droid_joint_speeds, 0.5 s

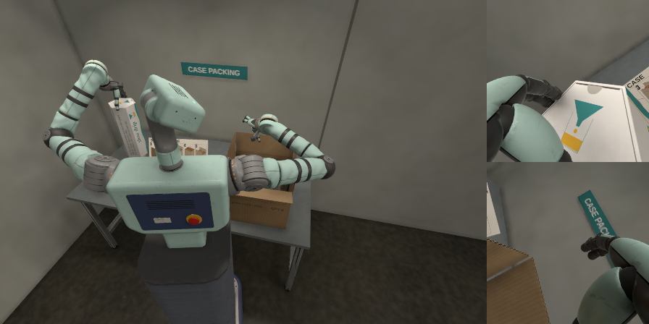R joints 24 74 -15 127 69 -61 37, 467 -273 527, 42 0 -91, 79 50 37, 81, tips 13 -31 89, 18 110 90, 4 111 91. L joints 65 69 -19 99 113 -128 81, 491 337 685, 1 1 -100, -100 -6 -1, 81, tips 13 21 99, 18 -91 102, 4 -91 105. Torso joints 448. Base. Camera -526 -190 1157, 77 -3 -64, -4 -100 0

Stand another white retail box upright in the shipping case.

[-0.01, -0.01, 0.00, 0.00, -0.02, 0.01, 0.00, 0.00, 0.000, 0.000, 0.000, 0.000, 0.000, 0.000, 0.000, 0.000, 0.000, 0.41, -0.27, -0.16, 0.09, 0.39, -0.10, 0.01, 0.00, -0.001, 0.001, -0.003, 0.000, 0.000, 0.000, 0.000, 0.000, 0.000, 0.006, 0.000, 0.000, 0.000]
